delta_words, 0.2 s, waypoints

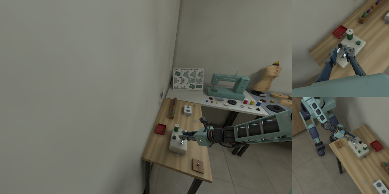R 242 567 464, -44 69 57, 79 0 61, 28. Camera 703, 0 52 86, 100 0 0

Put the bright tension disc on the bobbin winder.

R down 5 close 6
